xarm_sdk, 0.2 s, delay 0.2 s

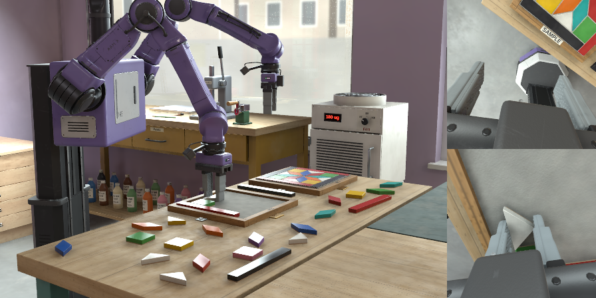R 439 -150 26, 0 0 -100, 91 -41 0, 31. L 529 294 224, 0 0 -100, 0 -100 0, 94. Base. Camera 832 -1747 445, -22 96 -17, 98 22 -1
right.set_servo_cartesian([438.6, -149.9, 25.6, 179.9, -0.2, 65.5])
right.set_gripper_position(284)
left.set_servo_cartesian([529.3, 294.4, 224.0, 180.0, 0.0, 0.0])
left.set_gripper_position(850)
base.move(0.0, 0.0, 0.0)

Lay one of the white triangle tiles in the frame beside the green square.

right.set_servo_cartesian([438.5, -150.2, 27.8, 180.0, -0.1, 65.5])
right.set_gripper_position(419)
left.set_servo_cartesian([529.5, 294.3, 223.9, 180.0, 0.0, 0.0])
base.move(0.2, 0.0, 0.0)
